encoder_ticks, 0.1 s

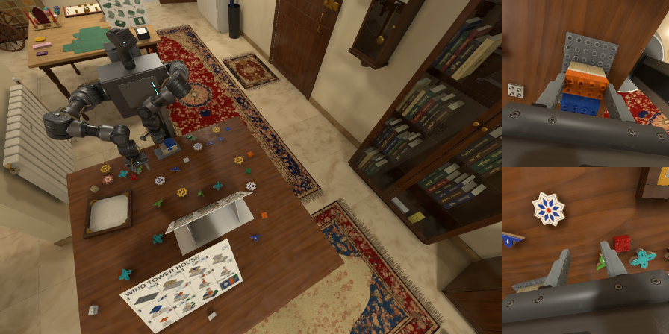R joints 110 21 -117 103 -69 14 -12, 521 -200 88, 0 0 -100, 3 -100 0, 48. L joints 112 -8 -113 115 -56 9 -52, 368 -48 70, 0 0 -100, -99 -10 0, 62. Torso joints 616. Base. Camera 1394 -21 1156, -46 31 -83, 50 87 5
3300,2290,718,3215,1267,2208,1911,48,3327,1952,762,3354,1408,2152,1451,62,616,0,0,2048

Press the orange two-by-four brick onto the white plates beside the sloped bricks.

3302,2290,718,3213,1266,2211,1909,48,3324,1953,760,3356,1409,2148,1449,53,614,0,0,2048
